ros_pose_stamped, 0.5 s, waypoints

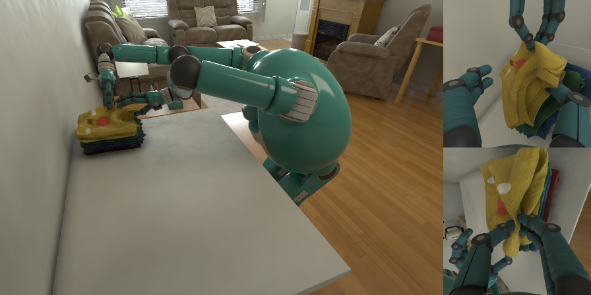R 703 -110 112, -1 69 -72, 28 -69 -67, 0, tips 0 -10 147, 12 7 148, -12 8 148. L 629 -51 122, 97 8 -22, -12 -61 -78, 84, tips 0 51 146, 12 -50 147, -12 -50 146. Base. Camera 426 900 555, -14 -82 -56, -99 17 0
right_pose: {position: {x: 0.7028, y: -0.1098, z: 0.1118}, orientation: {x: -0.918, y: -0.132, z: -0.047, w: 0.370}}
right_gripper: {position: 0.0003}
right_thumb: {thumb_x: 0.0000, thumb_y: -0.0101, thumb_z: 0.1471}
right_index: {index_x: 0.0115, index_y: 0.0067, index_z: 0.1476}
right_middle: {middle_x: -0.0115, middle_y: 0.0079, middle_z: 0.1483}
left_pose: {position: {x: 0.6293, y: -0.0506, z: 0.1224}, orientation: {x: -0.713, y: 0.319, z: -0.546, w: 0.303}}
left_gripper: {position: 0.0843}
left_thumb: {thumb_x: 0.0000, thumb_y: 0.0514, thumb_z: 0.1457}
left_index: {index_x: 0.0115, index_y: -0.0501, index_z: 0.1468}
left_middle: {middle_x: -0.0115, middle_y: -0.0498, middle_z: 0.1464}
base: {forward: 0.0000, left: 0.0000, turn_left: 0.000}

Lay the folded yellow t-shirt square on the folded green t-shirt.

right_pose: {position: {x: 0.7028, y: -0.1098, z: 0.0978}, orientation: {x: -0.904, y: -0.133, z: -0.039, w: 0.403}}
right_gripper: {position: 0.0000}
right_thumb: {thumb_x: 0.0000, thumb_y: 0.0169, thumb_z: 0.1321}
right_index: {index_x: 0.0115, index_y: -0.0137, index_z: 0.1371}
right_middle: {middle_x: -0.0115, middle_y: -0.0141, middle_z: 0.1367}
left_pose: {position: {x: 0.6292, y: -0.0503, z: 0.1223}, orientation: {x: -0.711, y: 0.322, z: -0.544, w: 0.307}}
left_gripper: {position: 0.0846}
left_thumb: {thumb_x: 0.0000, thumb_y: 0.0517, thumb_z: 0.1457}
left_index: {index_x: 0.0115, index_y: -0.0500, index_z: 0.1466}
left_middle: {middle_x: -0.0115, middle_y: -0.0502, middle_z: 0.1464}
base: {forward: 0.0000, left: -0.0001, turn_left: 0.000}
